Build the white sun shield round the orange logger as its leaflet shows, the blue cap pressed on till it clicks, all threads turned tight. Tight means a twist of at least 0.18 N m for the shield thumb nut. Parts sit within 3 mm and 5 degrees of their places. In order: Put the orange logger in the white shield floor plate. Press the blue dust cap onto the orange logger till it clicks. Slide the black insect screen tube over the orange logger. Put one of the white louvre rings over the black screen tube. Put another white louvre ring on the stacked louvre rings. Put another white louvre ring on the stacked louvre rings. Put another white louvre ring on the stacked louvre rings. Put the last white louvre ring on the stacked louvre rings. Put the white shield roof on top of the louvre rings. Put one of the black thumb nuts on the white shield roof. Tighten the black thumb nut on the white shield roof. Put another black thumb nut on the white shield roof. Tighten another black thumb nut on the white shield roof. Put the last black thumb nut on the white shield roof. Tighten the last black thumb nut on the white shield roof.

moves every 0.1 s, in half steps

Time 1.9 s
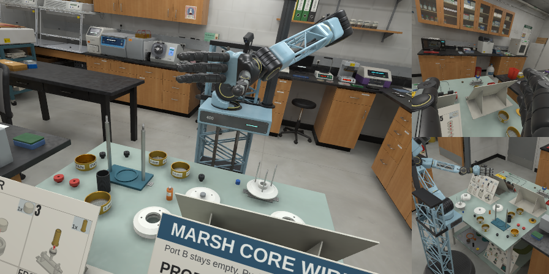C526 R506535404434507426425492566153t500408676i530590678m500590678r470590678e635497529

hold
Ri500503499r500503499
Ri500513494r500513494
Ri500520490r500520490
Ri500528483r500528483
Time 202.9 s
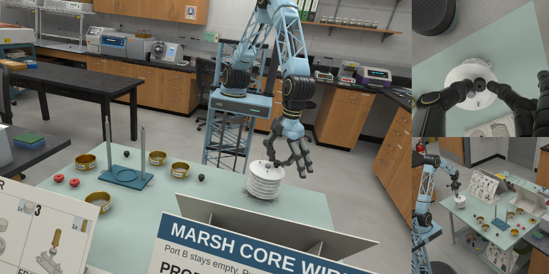C526 R583615453499600500576500435026t500474676i530616664m500523678r470616664e569472542

R500498500500408500500t500504499i500512491m500496499r500512491
R500500500500440500500t500507497i500499500m500489496r500496503
R500500500t500511496i500493506m500484494r500492506
Ri500492506r500492506
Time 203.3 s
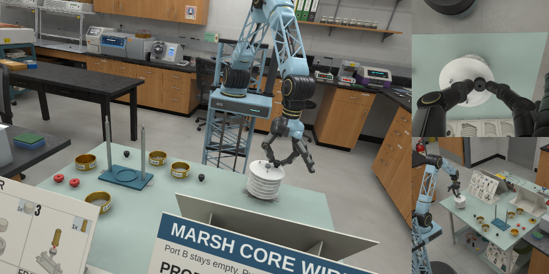C526 R582615453499600499594500466020t500476675i530619662m500519676r470617663e564472541

Rt500510497i500492506m500486495r500492506
Ri500492506r500492505
Rt500516494i500492505m500478491r500492505
Rt500519493i500492505m500474488r500492505
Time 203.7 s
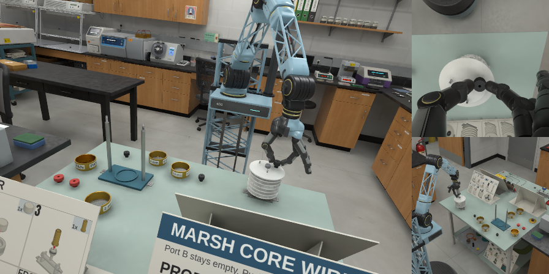C526 R583615453499600500594500465019t500477675i530608670m500519676r470608669e564472541

R500498500500512500500m500473488r500492505
R500498500500532500500t500520493i500493504r500492505
R500498500500548500500r500491504
R500500500500554500500i500495503
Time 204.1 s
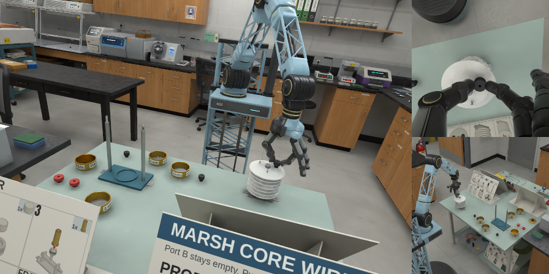C526 R582615453499600500583501444019t500477675i530601674m500519676r470597675e566472541

R500500500500556500500
R500500500500556500500
R500500500500556500500
R500500500498556499500
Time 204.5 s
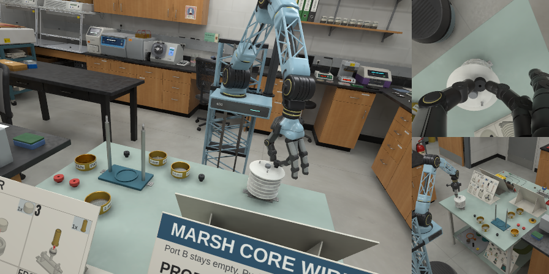C526 R582615453499600500556501417019t500477675i530599675m500519677r470595676e570472542

R500500500498548499500
R500500500500534500500
R500500500500524500500
R500500500500520500500
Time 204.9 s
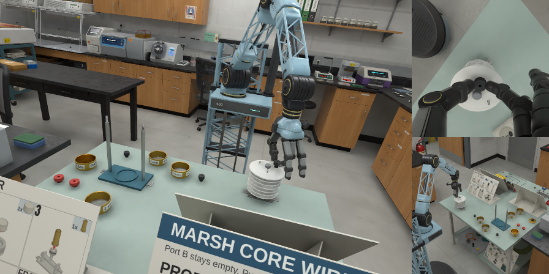C526 R582615453499600500535500406019t500477675i530599675m500519677r470595676e573473542

R500500500500492500500
R500500500500486500500
hold
hold
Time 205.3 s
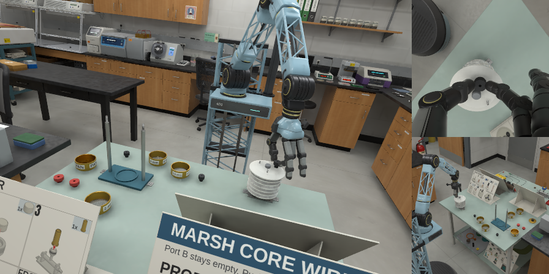C526 R582615453499600500540500408019t500477675i530599675m500519677r470595676e572472542

hold
R500500500500500500500t500510497m500485495
Rt500500501m500499500
Rt500499500m500501500
hold
Rt500500499m500500499
Rt500499500i500502499m500501500r500502499
Rt500498500m500502500
Rt500498499m500503500
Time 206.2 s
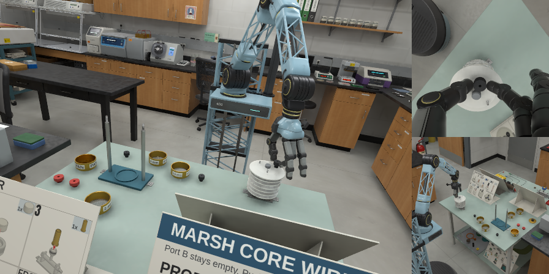C526 R582615453499600500540500408026t500474676i530601674m500523677r470596675e572472542

Rt500498499m500502500
R500486500t500499500i500506497r500507497
R500464500i500513492m500501501r500514492
R491442507t500495501i500516489m500505501r500517490
R475430515498500499500i500512491m500506501r500515490
